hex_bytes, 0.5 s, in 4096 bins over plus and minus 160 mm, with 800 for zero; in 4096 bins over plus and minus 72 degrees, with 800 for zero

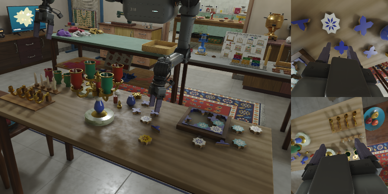R -549 248 1255, -13 95 -28, -86 3 51, 94. L 78 549 1063, -10 99 -5, -40 0 92, 55. Base. Camera 605, 2 42 91, 100 -6 0

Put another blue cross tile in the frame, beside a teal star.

800800800800800800000B33AA88CC7C08449BC6B7800800800
